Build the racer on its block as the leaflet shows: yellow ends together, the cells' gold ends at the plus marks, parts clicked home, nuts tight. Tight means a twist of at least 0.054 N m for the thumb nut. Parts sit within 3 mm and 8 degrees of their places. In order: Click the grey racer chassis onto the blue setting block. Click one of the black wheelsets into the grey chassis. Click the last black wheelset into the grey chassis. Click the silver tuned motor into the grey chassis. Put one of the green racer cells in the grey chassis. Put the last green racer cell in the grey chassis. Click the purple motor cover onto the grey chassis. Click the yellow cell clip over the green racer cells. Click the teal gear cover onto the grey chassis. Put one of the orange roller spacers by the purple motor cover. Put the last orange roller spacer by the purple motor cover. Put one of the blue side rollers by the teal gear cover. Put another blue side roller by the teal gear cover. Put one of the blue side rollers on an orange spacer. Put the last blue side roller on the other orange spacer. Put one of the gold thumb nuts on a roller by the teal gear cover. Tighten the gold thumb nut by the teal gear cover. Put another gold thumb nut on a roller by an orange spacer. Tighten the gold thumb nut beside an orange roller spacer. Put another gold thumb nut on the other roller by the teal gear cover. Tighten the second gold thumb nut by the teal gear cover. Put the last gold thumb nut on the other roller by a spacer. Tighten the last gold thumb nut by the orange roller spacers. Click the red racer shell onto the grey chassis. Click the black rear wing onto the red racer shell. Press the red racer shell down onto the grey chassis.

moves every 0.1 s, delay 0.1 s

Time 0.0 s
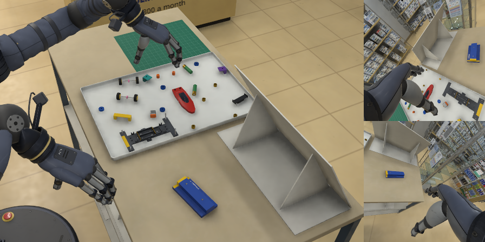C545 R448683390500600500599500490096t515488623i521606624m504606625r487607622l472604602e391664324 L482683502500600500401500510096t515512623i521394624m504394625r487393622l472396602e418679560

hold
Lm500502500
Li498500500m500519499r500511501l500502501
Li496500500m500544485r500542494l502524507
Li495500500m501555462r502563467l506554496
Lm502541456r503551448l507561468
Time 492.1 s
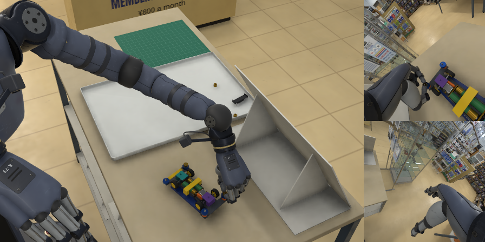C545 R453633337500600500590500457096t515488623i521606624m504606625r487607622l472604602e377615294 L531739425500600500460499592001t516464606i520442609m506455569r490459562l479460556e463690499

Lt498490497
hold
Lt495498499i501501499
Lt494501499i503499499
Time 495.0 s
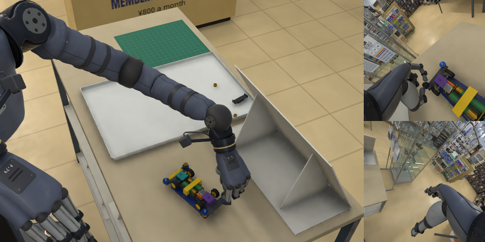C545 R453633337500600500590500457096t515488623i521606624m504606625r487607622l472604602e377615294 L531739425499600500460499592004t513467605i523439608m506455569r490459562l479460556e463690499

Lt505498499i497503499
Lt501494498i500508498
Lt500491497i501511497m500500501
Lt498492498
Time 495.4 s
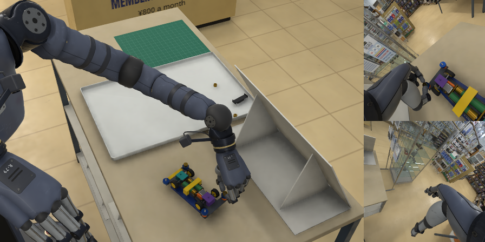C545 R453633337500600500590500457096t515488623i521606624m504606625r487607622l472604602e377614294 L531739425499600500460499592002t519465605i518441607m506455569r490459562l479460556e463690499

hold
Li502509496
Lt498492497
Lt497492496i503509495
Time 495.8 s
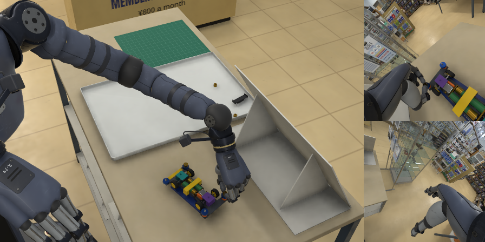C545 R453633337500600500590500457096t515488623i521606624m504606625r487607622l472604602e377614294 L531738425500600500460500592001t517464606i519442609m506456570r490459562l479460556e463690499

Lt497491496
Li502510495
Lt497491497
Li501510496
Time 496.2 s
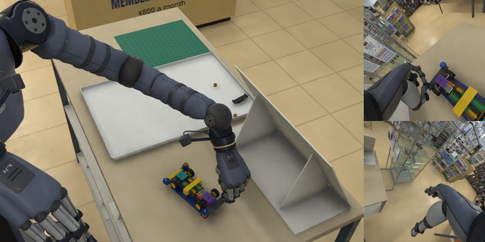C545 R453633337500600500590500457096t515488623i521606624m504606625r487607622l472604602e377615294 L531738425500600500460500592000t515464606i522442609m506455570r490459562l479460556e463690499

Lt494499500i503502499
Lt493501499i505499499
Lt494502499
L500500500t499503500i500496500
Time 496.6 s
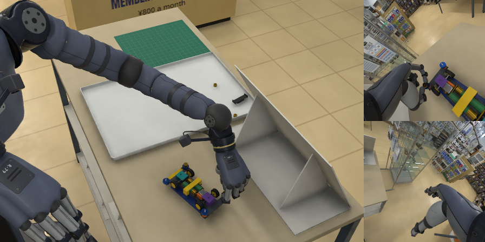C545 R453633337500600500590500457096t515488623i521606624m504606625r487607622l472604602e377615294 L531739425499600501460499592000t508464605i528443608m506455570r490459562l479460556e463690499

Lt505503500i495496500
Lt509503500i491496500
Lt510502500i492497500
Lt506499500i495501500
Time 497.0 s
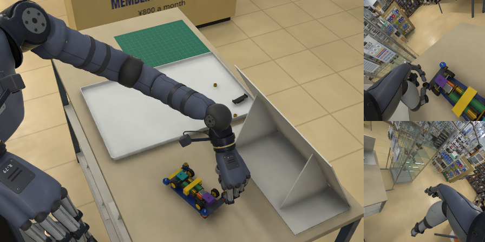C545 R453633337500600500590500457096t515488623i521606624m504606625r487607622l472604602e377615294 L530738425499600500460499592006t516467605i520438608m506455570r490459562l479460556e463690499

Lt503495499i499506499
Lt501492497i501510497
L500500500t499492497i502510496
hold
Lt498493497
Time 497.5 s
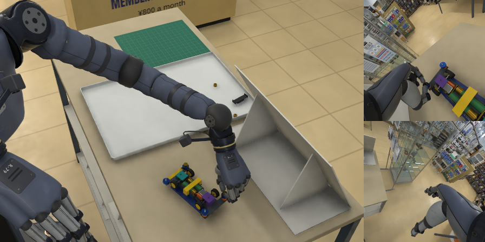C545 R453633337500600500590500457096t515488623i521606624m504606625r487607622l472604602e377614294 L531738425500600500460499592001t519465606i519442609m506455570r490459562l479460556e463690499

Lt498493497i502509496
Lt497492497
Lt497492497
Lt496491496i501510495
hold
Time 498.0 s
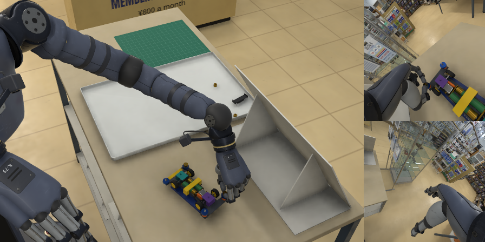C545 R453633337500600500590500457096t515488623i521606624m504606625r487607622l472604602e377615294 L531738425500600500460500592000t516464606i521442609m506455570r490459562l479460556e463690499

Lt498490496i501510495
Lt495498500i503502499
Lt493500500i503500500
Lt493502500i503497500
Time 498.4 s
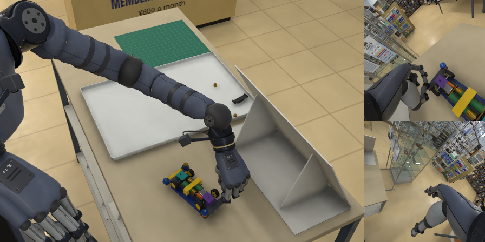C545 R453633337500600500590500457096t515488623i521606624m504606625r487607622l472604602e377615294 L530738425499600500460499592000t512463606i526445608m506455570r490459562l479460556e463690499

Lt497503500i501496500
L500499500t503503500i497495500
Lt509503500i493495500
Lt510503500i491497500
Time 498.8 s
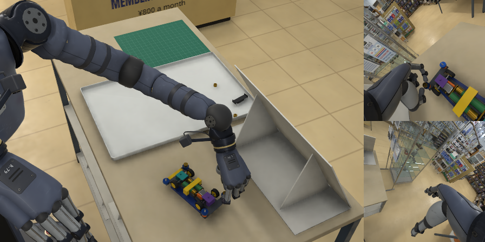C545 R453633337500600500590500457096t515488623i521606624m504606625r487607622l472604602e377615294 L531738425499600500460499592003t510466606i526440608m506455570r490459562l479460556e463690499

Lt508501499i494500499
Lt503497499i497505499
Lt501493498i500509498
L500500500t500491497i501510497
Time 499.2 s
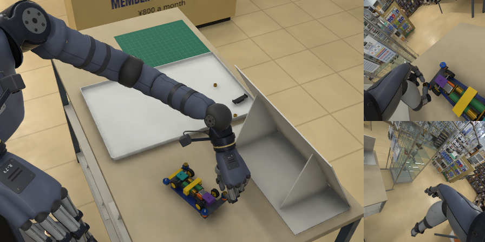C545 R453633337500600500590500457096t515488623i521606624m504606625r487607622l472604602e377615294 L531738425499600500460499592003t519466605i518441608m506455570r490459562l479460556e463690499

Lt499493498i502509497
hold
Lt498492497
Lt497492496i502509495
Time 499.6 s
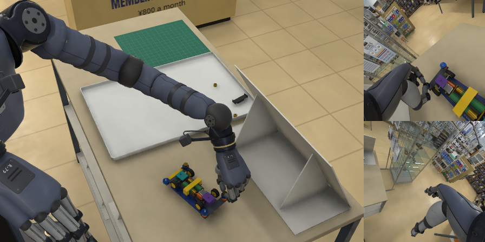C545 R453633337500600500590500457096t515488623i521606624m504606625r487607622l472604602e377614294 L531738425500600500460500592001t518465606i519442609m506455570r490459562l479460556e463690499

hold
Lt497491496i502509495
Lt497491496i501510495
hold
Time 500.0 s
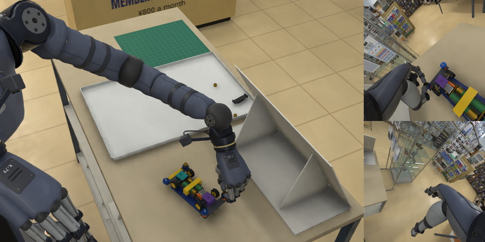C545 R453633337500600500590500457096t515488623i521606624m504606625r487607622l472604602e377615294 L531738425500600500460499592000t516464606i521442609m506455570r490459562l479460556e463690499

Lt498491496i500510496
Lt494500499i503501499
Lt493501499i505498499
Li503497499
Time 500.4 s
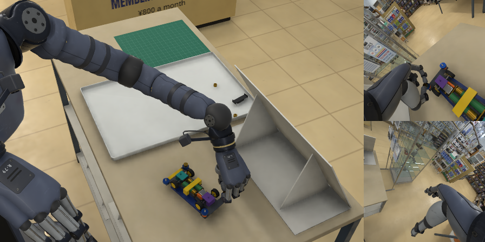C545 R453633337500600500590500457096t515488623i521606624m504606625r487607622l472604602e377615294 L530738425500600500460499592000t511463606i526444608m506455570r490459562l479460556e463690499

Lt500503500i499496500
Lt506503500i494496500
Lt509503500i491496500
Lt509502500i493498500
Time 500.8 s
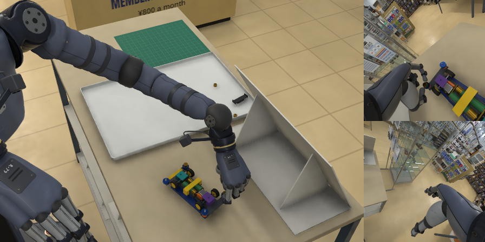C545 R453633337500600500590500457096t515488623i521606624m504606625r487607622l472604602e377615294 L531738426499600501460499592004t512466606i524439608m506455570r490459562l479460556e463690499

Lt505499499i496502499
Lt502495498i500508498
Lt500491497i501511497
Lt499492498
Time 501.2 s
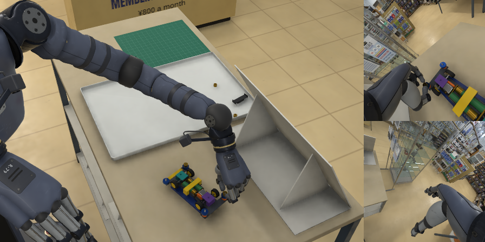C545 R453633337500600500590500457096t515488623i521606624m504606625r487607622l472604602e377614294 L531738425499600500460499592002t519465605i519441607m506455570r490459562l479460556e463690499

Li501508497
Lt499493497
Lt498493497i502509496
hold
Lt498492497
Lt498492496
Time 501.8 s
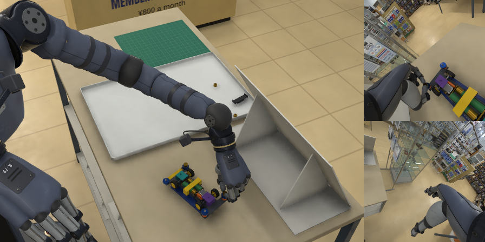C545 R453633337500600500590500457096t515488623i521606624m504606625r487607622l472604602e377615294 L531738425500600500460499592001t517465606i519442609m506455570r490459562l479460556e463690499

Li502509496
Lt498492496
Lt500493497i502507497
Lt498497498i501503498
Lt497501499i502498499
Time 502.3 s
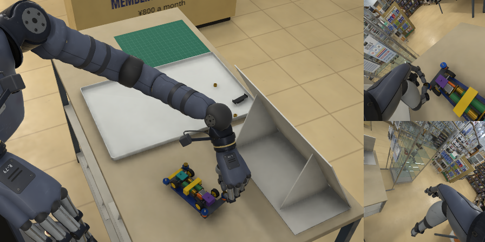C545 R453633337500600500590500457096t515488623i521606624m504606625r487607622l472604602e377615294 L531738425500600500460500592000t516464606i521442609m506455570r490459562l479460556e463690499

Lt496503499i502496499
Lt499503500i501496500
Lt502503500i498497500
Lt504502500i496499500
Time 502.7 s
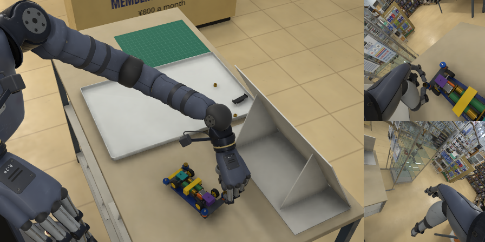C545 R453633337500600500590500457096t515488623i521606624m504606625r487607622l472604602e377615294 L531738426499600501460499592005t513467605i523439608m506455570r490459562l479460556e463690499

Lt504501500i496499500
Lt499500500i500499500
Lt500501501i498499500m500501504r500500502l500500502
Lt500502501r500501503
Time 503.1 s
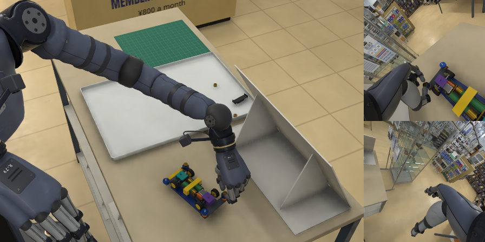C545 R453633337500600500590500457096t515488623i521606624m504606625r487607622l472604602e377615294 L531738425499600500460499592006t516468605i520437608m506455570r490459563l479460556e463690499

Lt502501501i498500500
L500501500r500500502l500501501
L501503500499499499500t501497500i501504500r500500501l500501502
Lt500495500i501505500
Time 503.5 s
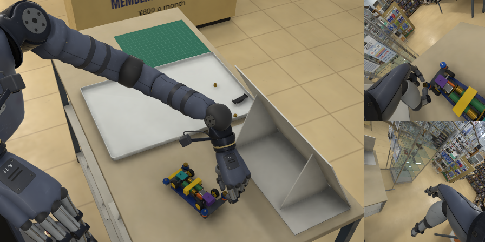C545 R453633337500600500590500457096t515488623i521606624m504606625r487607622l472604602e377614294 L531738425499600500460499592007t517469606i518437608m506457574r490460565l479460558e463690499

L500501500i501506500
Lt500499500i500505500
Lt500500498i500503498
Lt501494496i501507495m500500498r500500498l500500498
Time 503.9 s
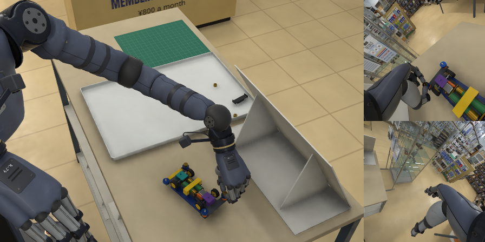C545 R453633337500600500590500457096t515488623i521606624m504606625r487607622l472604602e377614294 L531739425500600499459501591002t517466607i519442609m506457574r490460566l479461560e463690499

Lt502488493i503512492m500500497r500500497l501500497
Lt502486493i503513492m500500497
Lt502485492i501515491m500500497r500500497l501499497
Lt501487493i498513492m500500497r500500497
